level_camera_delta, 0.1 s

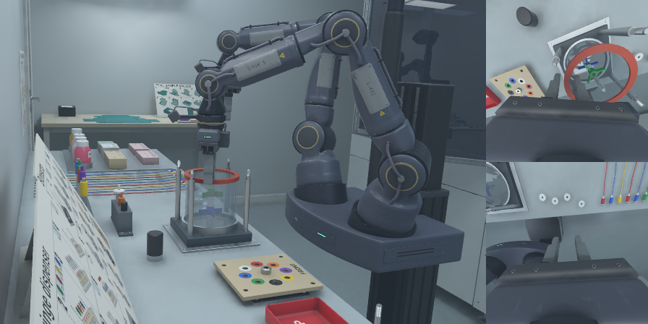R -49 151 1493, 0 100 0, -38 0 92, 30. L -68 263 1120, 0 100 0, 5 0 100, 26. Base. Camera 432, 1 19 98, 100 -5 0

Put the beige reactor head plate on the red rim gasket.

R500500500500500500499 L500491500500500500510 B500500500
